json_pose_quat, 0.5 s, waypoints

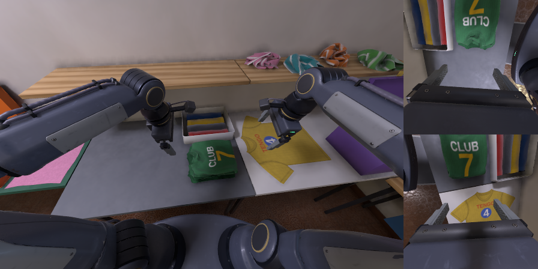R 387 -236 291, 24 12 -96, 97 7 25, 108. L 365 104 292, 25 -9 -97, -97 -7 -24, 110. Base. Head 0 48. Camera 50 0 654, 67 0 -74, 0 -100 0
{"right": {"position": [0.387, -0.236, 0.291], "rotation": [0.049, 0.672, 0.729, 0.125], "gripper": 0.108}, "left": {"position": [0.365, 0.104, 0.292], "rotation": [0.054, -0.720, 0.681, -0.120], "gripper": 0.110}, "base": [0.000, 0.000, 0.000], "head": [0.002, 0.837]}

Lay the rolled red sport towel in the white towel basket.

{"done": true}
